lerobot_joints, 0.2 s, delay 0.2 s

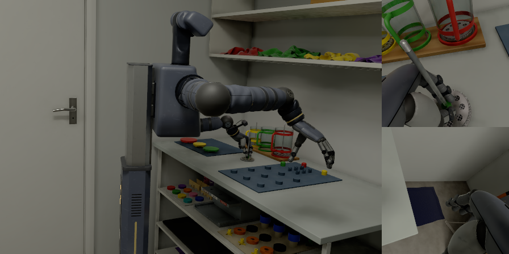R joints 68 101 -68 133 -120 72 -111, 398 -440 241, 0 0 -100, 87 -50 0, 96, tips 15 -12 123, 21 106 124, 4 106 125, -13 107 122, -28 104 102. L joints 0 42 1 100 30 -58 50, 533 422 32, 21 -28 -94, -82 -57 -1, 6, tips 16 -35 123, 23 -54 124, 5 -59 124, -9 -41 58, -21 -40 52. Torso joints 722. Base. Camera -263 -1557 565, 23 96 -19, 97 -22 5
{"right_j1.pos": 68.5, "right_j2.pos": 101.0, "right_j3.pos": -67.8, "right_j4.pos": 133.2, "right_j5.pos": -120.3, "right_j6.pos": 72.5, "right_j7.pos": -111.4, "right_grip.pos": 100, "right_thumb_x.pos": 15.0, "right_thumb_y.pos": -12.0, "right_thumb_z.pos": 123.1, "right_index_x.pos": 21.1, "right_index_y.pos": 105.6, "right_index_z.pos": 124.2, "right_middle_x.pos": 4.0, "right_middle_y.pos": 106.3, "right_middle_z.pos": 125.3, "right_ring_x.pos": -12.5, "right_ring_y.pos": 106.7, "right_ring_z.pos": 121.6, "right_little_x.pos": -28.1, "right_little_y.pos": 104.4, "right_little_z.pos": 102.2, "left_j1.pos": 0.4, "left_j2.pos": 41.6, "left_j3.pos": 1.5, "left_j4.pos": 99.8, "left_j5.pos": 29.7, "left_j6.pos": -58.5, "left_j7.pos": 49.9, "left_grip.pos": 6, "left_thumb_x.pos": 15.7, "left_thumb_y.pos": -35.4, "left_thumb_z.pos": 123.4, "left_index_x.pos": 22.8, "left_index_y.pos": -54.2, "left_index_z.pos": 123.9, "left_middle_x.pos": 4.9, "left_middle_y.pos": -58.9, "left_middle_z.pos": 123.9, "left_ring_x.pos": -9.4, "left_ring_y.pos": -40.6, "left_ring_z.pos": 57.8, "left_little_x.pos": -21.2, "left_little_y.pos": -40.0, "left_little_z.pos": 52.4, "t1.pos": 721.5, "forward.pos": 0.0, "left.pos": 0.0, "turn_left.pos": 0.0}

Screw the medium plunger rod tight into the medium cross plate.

{"right_j1.pos": 68.5, "right_j2.pos": 100.6, "right_j3.pos": -67.7, "right_j4.pos": 133.0, "right_j5.pos": -120.3, "right_j6.pos": 72.9, "right_j7.pos": -111.4, "right_grip.pos": 100, "right_thumb_x.pos": 14.9, "right_thumb_y.pos": -12.0, "right_thumb_z.pos": 123.1, "right_index_x.pos": 21.1, "right_index_y.pos": 105.6, "right_index_z.pos": 124.3, "right_middle_x.pos": 3.9, "right_middle_y.pos": 106.3, "right_middle_z.pos": 125.3, "right_ring_x.pos": -12.6, "right_ring_y.pos": 106.7, "right_ring_z.pos": 121.6, "right_little_x.pos": -28.2, "right_little_y.pos": 104.3, "right_little_z.pos": 102.2, "left_j1.pos": 9.7, "left_j2.pos": 51.8, "left_j3.pos": -7.0, "left_j4.pos": 81.8, "left_j5.pos": 75.7, "left_j6.pos": -53.9, "left_j7.pos": -5.8, "left_grip.pos": 0, "left_thumb_x.pos": 16.9, "left_thumb_y.pos": -58.5, "left_thumb_z.pos": 113.3, "left_index_x.pos": 21.4, "left_index_y.pos": -48.3, "left_index_z.pos": 121.1, "left_middle_x.pos": 5.0, "left_middle_y.pos": -46.5, "left_middle_z.pos": 118.4, "left_ring_x.pos": -10.0, "left_ring_y.pos": -43.0, "left_ring_z.pos": 55.9, "left_little_x.pos": -21.4, "left_little_y.pos": -41.5, "left_little_z.pos": 50.9, "t1.pos": 720.9, "forward.pos": 0.0, "left.pos": 0.1, "turn_left.pos": 0.0}
